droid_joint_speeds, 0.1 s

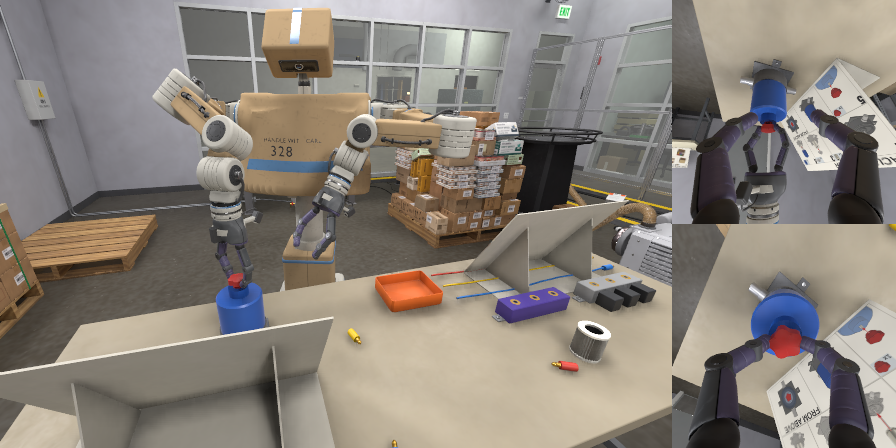R joints 107 -5 -129 67 -58 30 110, 460 -101 174, 0 0 -100, 57 82 0, 29, tips 0 -21 145, 0 24 146. L joints 87 25 -87 123 -69 -28 44, 387 49 220, 39 -42 -82, 74 68 0, 62, tips 0 40 146, 0 -39 147. Torso joints 621. Base. Camera 1030 152 540, -93 -5 -37, -5 100 0

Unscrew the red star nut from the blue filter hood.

[0.02, 0.01, 0.04, 0.02, -0.04, 0.00, -1.99, 0.89, 0.000, 0.000, 0.000, 0.000, 0.000, 0.000, 0.03, 0.00, 0.01, 0.02, -0.03, 0.03, 0.04, 0.50, 0.000, 0.000, 0.000, 0.000, 0.000, 0.000, -0.012, 0.000, 0.000, 0.00]
